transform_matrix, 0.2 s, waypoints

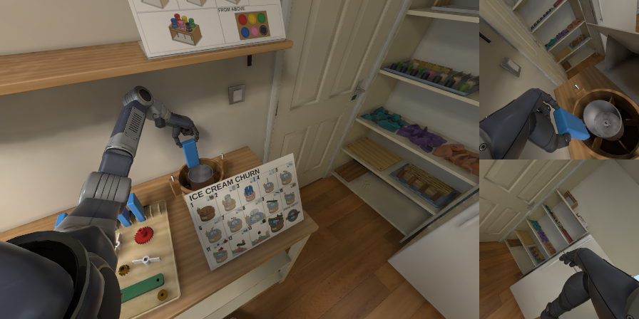R 357 -401 1280, 26 -33 -91, 89 -29 36, 96, tips 15 -12 123, 21 106 124, 4 106 125, -13 107 122, -28 104 102. L 634 389 1115, 0 -1 -100, -75 66 -1, 31, tips 15 -16 124, 15 -79 125, 6 -45 63, -10 -42 56, -22 -42 51. Base. Camera 113 23 1598, 69 20 -69, 28 -96 0
right matrix: 0.385 0.886 0.260 0.357 0.897 -0.293 -0.330 -0.401 -0.216 0.360 -0.908 1.280; gripper: 0.096; thumb: 0.015 -0.012 0.123; index: 0.021 0.106 0.124; middle: 0.004 0.106 0.125; ring: -0.013 0.107 0.122; little: -0.028 0.104 0.102
left matrix: -0.663 -0.749 0.004 0.634 -0.749 0.663 -0.009 0.389 0.004 -0.009 -1.000 1.115; gripper: 0.031; thumb: 0.015 -0.016 0.124; index: 0.015 -0.079 0.125; middle: 0.006 -0.045 0.063; ring: -0.010 -0.042 0.056; little: -0.022 -0.042 0.051
base: 0.000 0.000 0.000

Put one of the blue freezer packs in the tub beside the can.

right matrix: 0.385 0.886 0.260 0.358 0.897 -0.293 -0.330 -0.401 -0.216 0.360 -0.908 1.279
left matrix: -0.640 -0.769 0.003 0.635 -0.769 0.640 0.007 0.390 -0.007 0.002 -1.000 1.048; gripper: 0.016; thumb: 0.016 -0.038 0.120; index: 0.017 -0.056 0.121
